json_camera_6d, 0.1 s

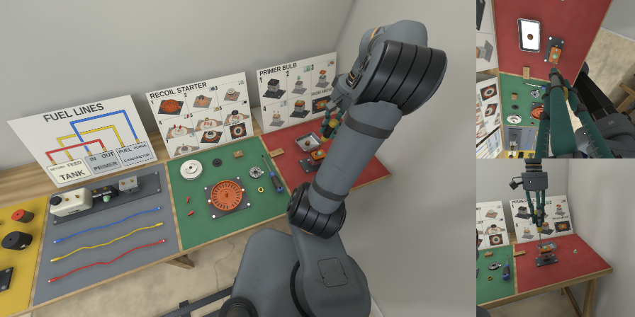R 326 -99 698, 0 54 84, 98 18 -11, 31. Camera 771, 0 -54 -84
{"arm": {"position": [0.326, -0.099, 0.698], "rotation": [0.212, -0.821, 0.530, 0.977, 0.180, -0.113], "gripper": 0.031}}

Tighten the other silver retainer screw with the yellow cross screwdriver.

{"arm": {"position": [0.327, -0.098, 0.699], "rotation": [0.679, -0.617, 0.398, 0.734, 0.573, -0.364], "gripper": 0.015}}
